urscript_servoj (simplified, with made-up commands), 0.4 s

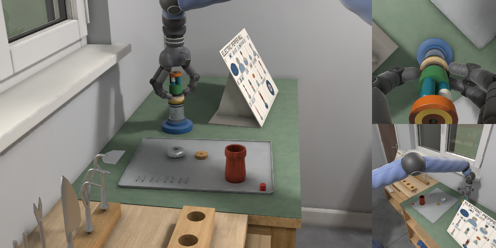R joints -2 118 -41 63 -63 41 64, 348 -1129 122, -1 -4 -100, 100 -1 -1, 48, tips 0 -37 161, 15 34 160, -15 34 161. Torso joints 505. Base. Camera 1051 274 647, -43 -82 -37, -88 48 -3
servoj([-0.0317, 2.0600, -0.7094, 1.0956, -1.0960, 0.7202, 1.1233])
rq_move(175)
set_thumb([0.000, -0.037, 0.161])
set_index([0.015, 0.034, 0.160])
set_middle([-0.015, 0.034, 0.161])
set_torso([0.505])
set_base([0.000, 0.000, 0.0000])

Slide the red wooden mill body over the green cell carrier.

servoj([-0.0608, 2.1229, -0.6973, 1.0589, -1.1422, 0.8004, 1.0769])
rq_move(164)
set_thumb([0.000, -0.038, 0.163])
set_index([0.015, 0.038, 0.166])
set_middle([-0.015, 0.039, 0.166])
set_base([0.000, 0.000, -0.0001])
